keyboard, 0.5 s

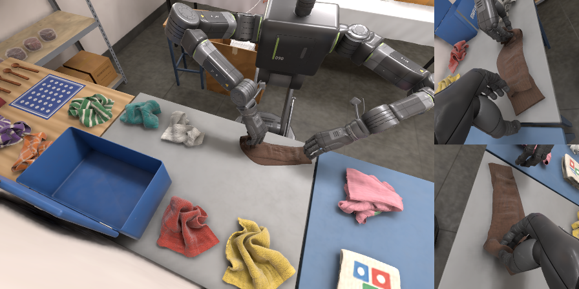R 141 685 486, -17 98 14, 73 22 -64, 4, tips 15 38 123, 20 57 125, 4 59 124, -13 54 122, -28 55 110. L 379 662 405, 0 100 0, 100 0 1, 55, tips 14 -12 125, 21 -82 125, 4 -82 126, -13 -82 122, -28 -85 109. Base. Camera 1514, 0 84 54, 100 0 0

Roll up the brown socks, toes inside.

R> d10 r1 s9 i9 q2 j11 x4
